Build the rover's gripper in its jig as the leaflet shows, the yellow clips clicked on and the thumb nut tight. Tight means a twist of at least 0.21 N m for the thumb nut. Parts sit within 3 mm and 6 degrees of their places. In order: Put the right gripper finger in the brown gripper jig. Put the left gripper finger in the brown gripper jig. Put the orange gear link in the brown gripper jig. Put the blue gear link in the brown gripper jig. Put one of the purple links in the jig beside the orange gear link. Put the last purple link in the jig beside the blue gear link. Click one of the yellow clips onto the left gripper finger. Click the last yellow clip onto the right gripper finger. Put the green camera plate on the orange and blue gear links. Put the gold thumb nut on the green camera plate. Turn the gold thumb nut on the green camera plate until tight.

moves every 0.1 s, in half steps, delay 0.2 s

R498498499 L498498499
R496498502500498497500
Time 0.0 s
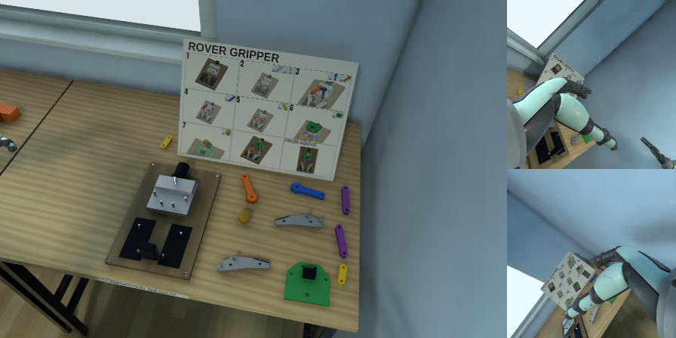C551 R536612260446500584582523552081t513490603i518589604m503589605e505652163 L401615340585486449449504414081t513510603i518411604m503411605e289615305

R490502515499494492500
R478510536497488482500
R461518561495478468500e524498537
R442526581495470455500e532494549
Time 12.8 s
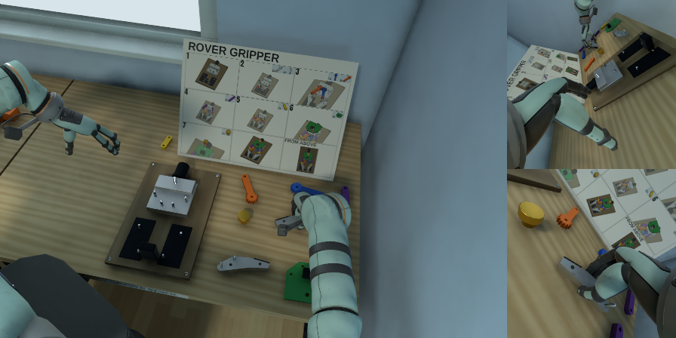C551 R536691365499600500491500600022t513522604i518555605m503557605e530638270 L418660387500600500400500492081t513510603i518411604m503410605e332652380

R495476497500496500500m500494498
R488456495503492497500
R460446487512482490500
R428444477524470482500
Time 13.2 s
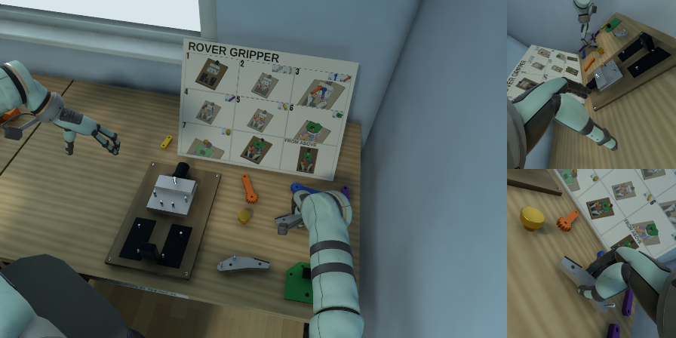C551 R535688364499600500489500599021t513522604i517555606m503556605e531637270 L418660387500600500400500492081t513510603i518411604m503410605e332652380

R405452468532460476500
R390464462533452474500
R384470465521448482500
R384474467505448490500
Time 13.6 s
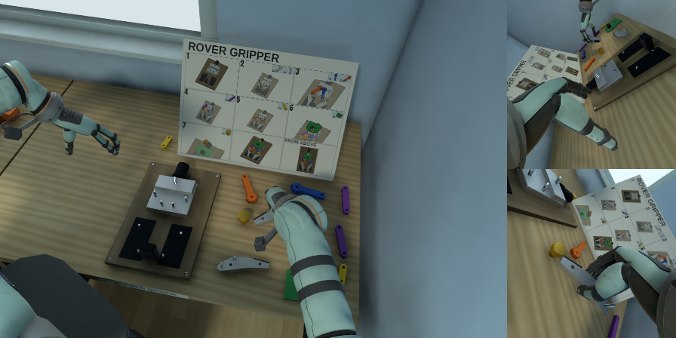C551 R518678360513597520464485592021t513522604i517555606m503556605e532635259 L418660387500600500400500492081t513510603i518411604m503410605e331652380

R385478469493448495500
R386480470483448499500e503488544
R385482472468450506500
R386486473460452508500
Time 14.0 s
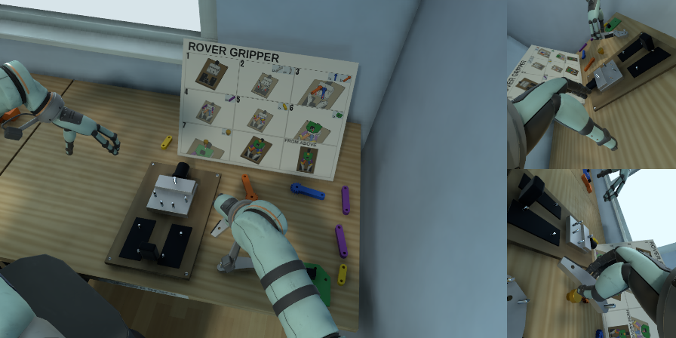C551 R493673353510596528431487571021t513522604i517555606m503556605e533634257 L418660387500600500400500492081t513510603i518411604m503410605e332652380

R400498477463458505500t500516495
R418512480471468503500
R449532486484480503500
R481548493
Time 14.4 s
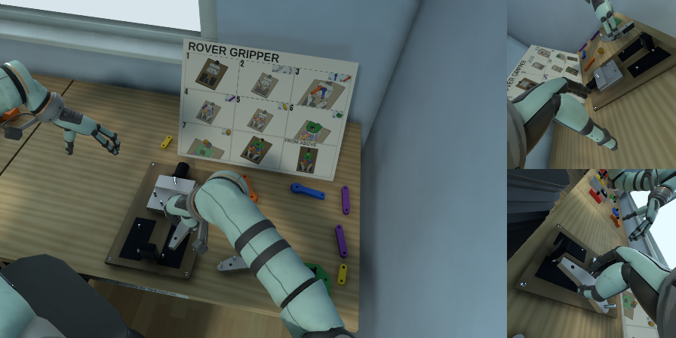C551 R470672347501600504412499547021t513522604i517555606m503556605e532631274 L418660387500600500400500492081t513510603i518411604m503410605e332652380

R496544495498498501500
R499532496500498500500
R500516497
hold
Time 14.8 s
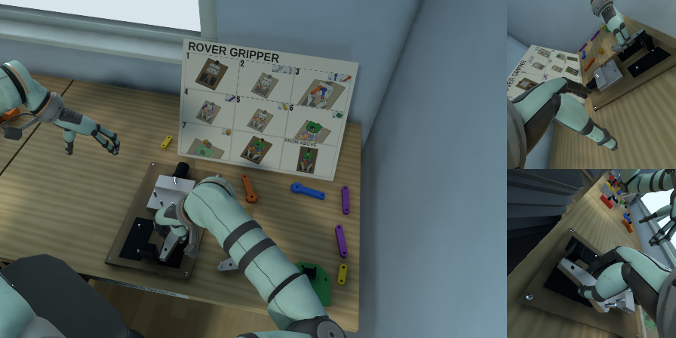C551 R466682346500600499409501541021t512522604i517555606m503556605e528636279 L418660387500600500400500492081t513510603i518411604m503410605e332652380

hold
hold
R496496498501502502500
R490498501501504502500
R488500502500506500500
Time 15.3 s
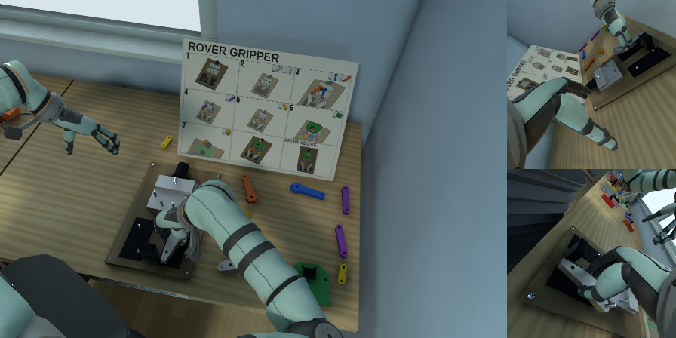C551 R466684346500600499409501540021t512522604i517555606m503556605e528638279 L418660387500600500400500492081t513510603i518411604m503410605e332652380

R490500501
R493498498501502502500
hold
hold
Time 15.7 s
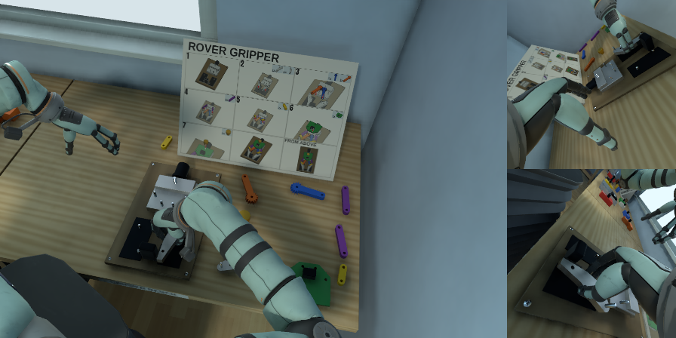C551 R464684347500600499410500543021t512522604i517555606m503556605e527638280 L418660387500600500400500492081t513510603i518411604m503410605e332652380

R500500497
R500502497
R499504498
R499508498
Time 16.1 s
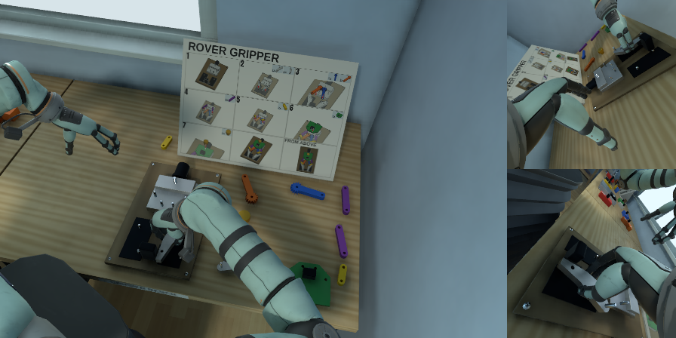C551 R463684346499600500410499544021t512522604i517555606m503556605e527639279 L418660387500600500400500492081t513510603i518411604m503410605e332652380

R500508497
R500508497
hold
hold
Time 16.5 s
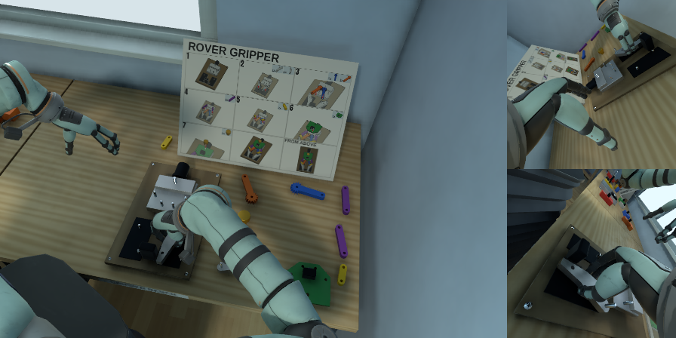C551 R463686346499600500410499544021t512522604i517555606m503556605e527640279 L418660387500600500400500492081t513510603i518411604m503410605e332652380

R500498500
hold
hold
Rt500512497i500492498m500496499
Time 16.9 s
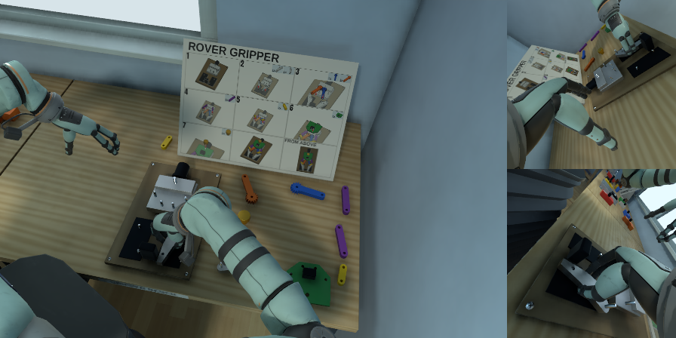C551 R463687346499600500410499544020t513522604i517555606m503556605e527641279 L418660387500600500400500492081t513510603i518411604m503410605e332652380

R500498500t500504499i500497499m500499500
Rt500499500i500501500m500501500
R499492498t500499500i500501500m500501500
R500474497t499499500i500502500m500502500
R500454497t500498500i500502500m500503500
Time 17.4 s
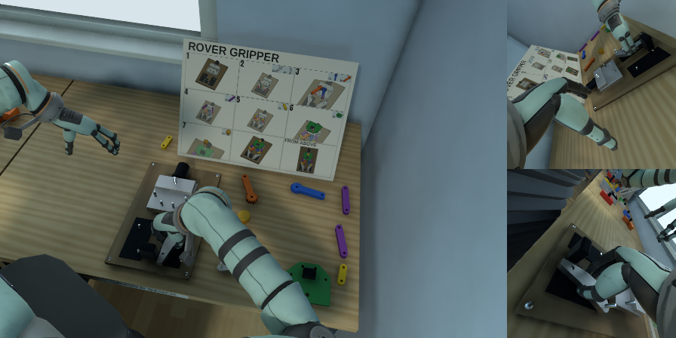C551 R463687346499600500410499544022t514521604i518555606m503557605e526641279 L418660387500600500400500492081t513510603i518411604m503410605e332652380

R500440497502496499500t500497500i500505500m500504500
R505438496502486499500t500497500
R519456489506466498500
R534476484512448495500
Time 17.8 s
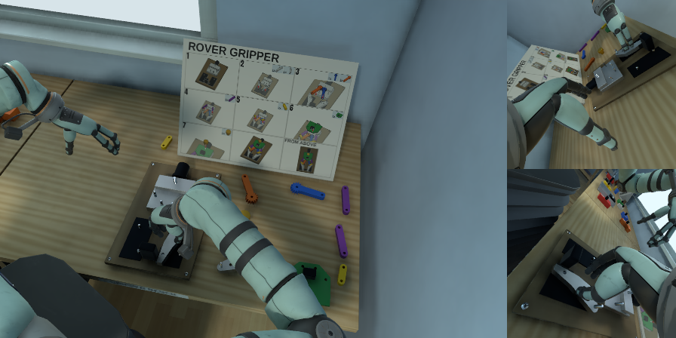C551 R463679346500600501410500543027t513519604i518558606m503560605e529635280 L418660387500600500400500492081t513510603i518411604m503410605e332652380

R543488482516436491500
R547496478515428487500
R546502480513424484500
R544504481511424483500
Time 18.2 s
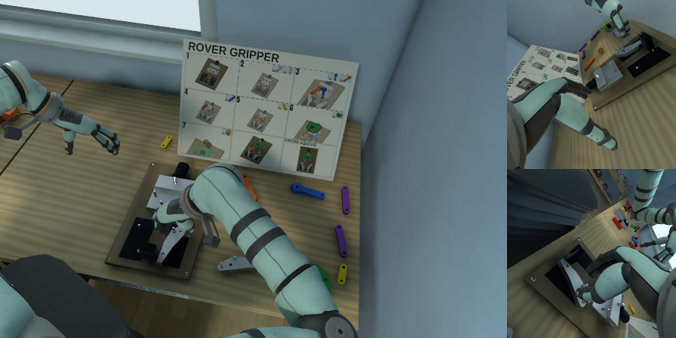C551 R470672344502600509400502508031t513517604i518561606m503562605e531630279 L418660387500600500400500492081t513510603i518411604m503410605e332652380

R544504481507424481500
R544506481500424479500
R544506484496424477500
R544506484493426477500
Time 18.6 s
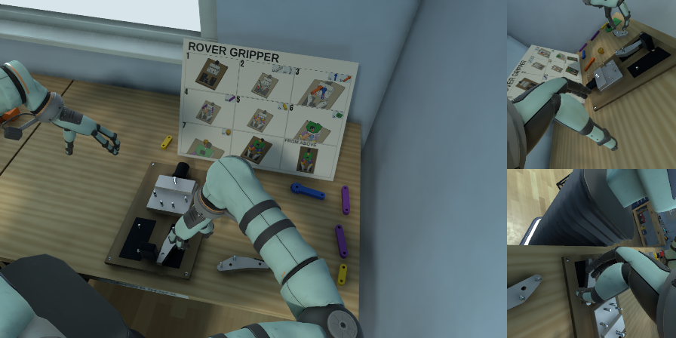C551 R480673340506598521413515453032t513517604i518561606m503562605e531627281 L418660387500600500400500492081t513510603i518411604m503410605e332652380

R545506483492426478500
R547508481492426478500
R547508481493428477500e496494511
R544508481495434478500
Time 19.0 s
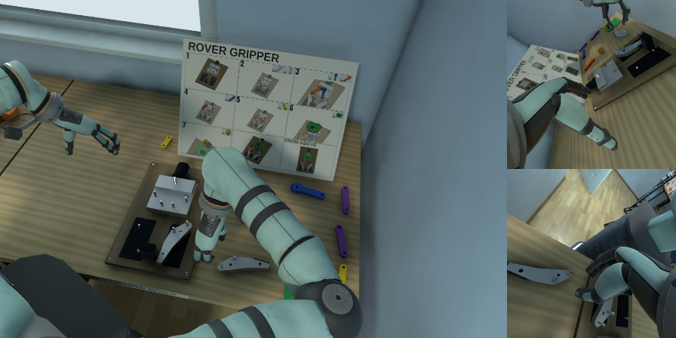C551 R491675337509597522455523414032t513517604i518561606m503562605e530621287 L418660387500600500400500492081t513510603i518411604m503410605e332652380

R537508485499450483500
R528506487500466487500
R514502491499482493500
hold
